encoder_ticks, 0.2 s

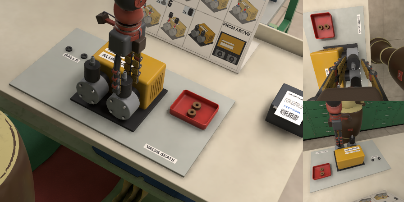R joints 19 7 37 101 0 34 72, 487 -155 956, -1 0 -100, -100 1 1, 52. Torso joints 270. Camera -322 -680 1880, 61 33 -72, 55 -83 9
2261,2128,2474,3201,2043,2438,2871,52,270

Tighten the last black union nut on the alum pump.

2261,2128,2474,3201,2043,2439,2872,33,270
